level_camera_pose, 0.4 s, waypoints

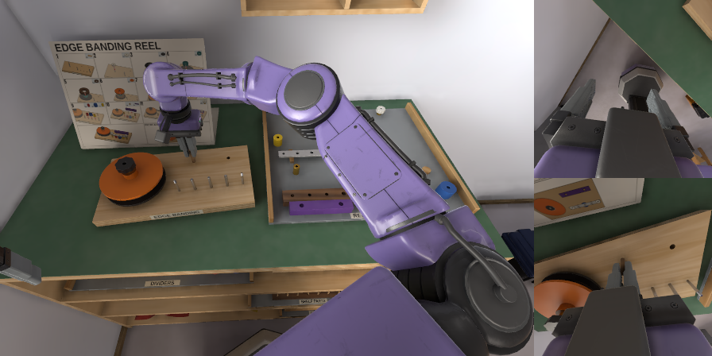R -213 510 493, 0 100 0, 100 0 4, 9. L -433 431 105, 0 100 0, 85 0 52, 94. Base. Head -31 52. Camera 1382, 0 79 61, 100 0 0
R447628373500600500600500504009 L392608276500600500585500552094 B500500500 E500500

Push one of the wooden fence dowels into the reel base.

R447632374500600500600500502000 L392608277500600500585500552094 E499500
